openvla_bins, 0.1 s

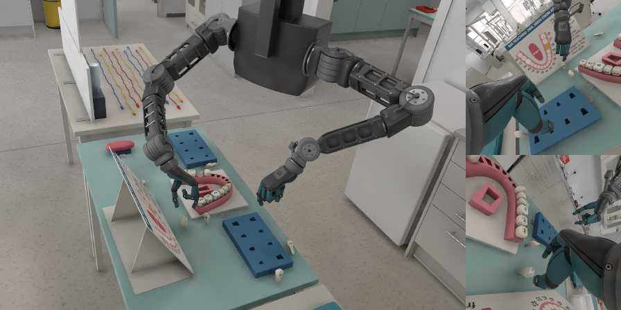R -165 172 1498, -6 99 12, 100 5 8, 27, tips 15 18 124, 15 76 125, 7 43 74, -10 40 66. L 123 153 1441, -9 83 55, 90 -17 40, 28, tips 15 -17 124, 15 -77 125, 6 -43 74, -10 -40 66. Base. Camera 1082, 9 -83 -55

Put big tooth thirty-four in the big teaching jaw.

128 128 127 128 129 129 71 128 128 128 128 128 128 128 128 128 128 128 128 128 128 128 128 128 128 75 128 128 128 128 128 128 128 128 128 128 128 128 128 128 128
